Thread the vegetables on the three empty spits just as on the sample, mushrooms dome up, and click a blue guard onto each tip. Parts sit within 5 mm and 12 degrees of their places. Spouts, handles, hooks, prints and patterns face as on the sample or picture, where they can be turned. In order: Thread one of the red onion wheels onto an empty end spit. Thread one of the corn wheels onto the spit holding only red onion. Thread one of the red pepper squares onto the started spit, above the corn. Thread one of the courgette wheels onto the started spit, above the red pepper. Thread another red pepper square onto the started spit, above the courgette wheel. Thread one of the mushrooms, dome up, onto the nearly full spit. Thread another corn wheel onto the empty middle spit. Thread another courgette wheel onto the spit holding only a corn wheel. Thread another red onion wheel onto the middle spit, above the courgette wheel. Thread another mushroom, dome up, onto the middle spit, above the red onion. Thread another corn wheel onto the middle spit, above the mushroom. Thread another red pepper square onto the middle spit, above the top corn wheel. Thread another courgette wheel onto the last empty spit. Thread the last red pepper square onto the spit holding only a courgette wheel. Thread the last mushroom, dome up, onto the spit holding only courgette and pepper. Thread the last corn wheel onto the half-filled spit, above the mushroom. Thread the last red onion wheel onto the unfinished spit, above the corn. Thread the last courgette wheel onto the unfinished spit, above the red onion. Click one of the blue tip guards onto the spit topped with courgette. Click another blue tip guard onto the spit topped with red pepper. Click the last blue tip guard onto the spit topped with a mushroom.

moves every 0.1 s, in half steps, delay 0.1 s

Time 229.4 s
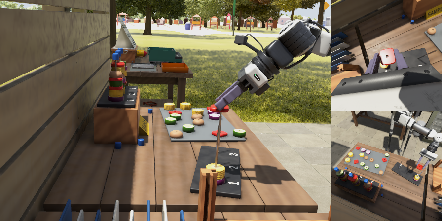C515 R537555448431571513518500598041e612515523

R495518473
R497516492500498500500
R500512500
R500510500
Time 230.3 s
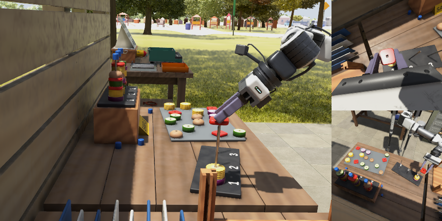C515 R536559443431571513518500598041e612518520

R499512502
R500514500
R501520498
R501528498
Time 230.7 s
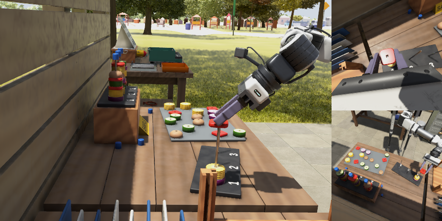C515 R536562443430571513518500598041e611519520

R500550500
R498570499
R498582499
R498582499
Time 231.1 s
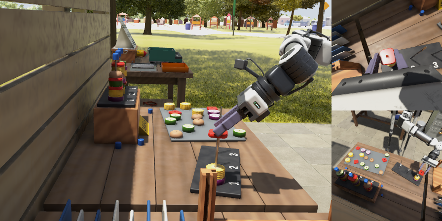C515 R536571443430570513518500598041e610524520

R498582499
R500578500
R500562500
R498542499
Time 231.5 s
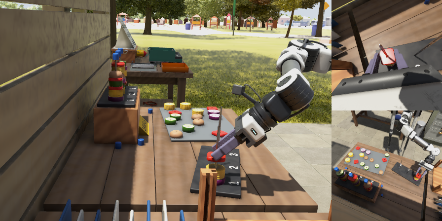C515 R536586443430570513518500598041e609531519

R498522499
R500514500
hold
hold
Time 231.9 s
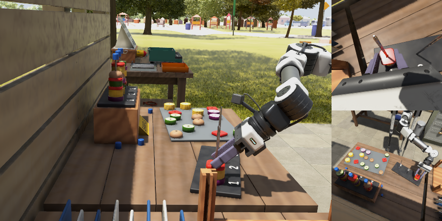C515 R536588443430570513518500598041e609532519

R500506500499500497512
R498500499
hold
hold
R500500500500500500500
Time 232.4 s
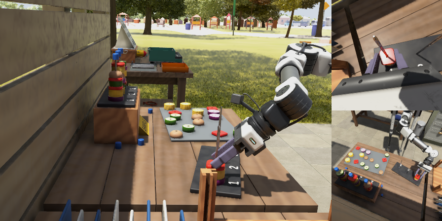C515 R536588443431571513518500598043e609532519

R500500500
hold
hold
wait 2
R506492501
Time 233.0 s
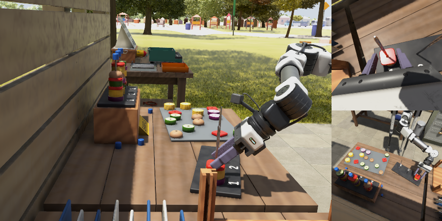C515 R536588443431571513518500598053e609532519

R514484498
R522472495
R529468496
R527474513
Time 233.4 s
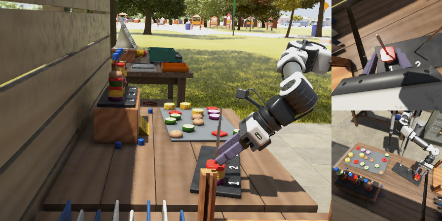C515 R540583443430571513518500598053e609528521

R526486534
R525494563e505476564
R532498586
R537502604
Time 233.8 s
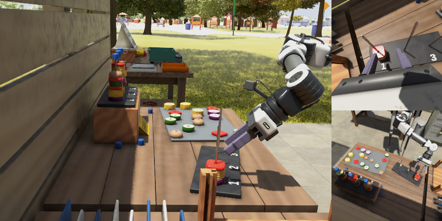C515 R546581455430571513518500598053e610524534

R536504615
R536506619
R535506621
R535508621
